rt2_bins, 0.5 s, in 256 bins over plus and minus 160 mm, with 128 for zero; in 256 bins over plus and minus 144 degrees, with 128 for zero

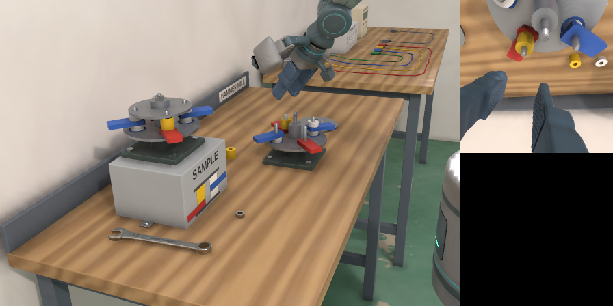R 576 -198 167, 57 -18 -80, 44 89 11, 37. Camera 174 982 530, 39 -84 -39, -91 -40 -4

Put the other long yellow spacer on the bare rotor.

0 167 139 120 129 132 114 151
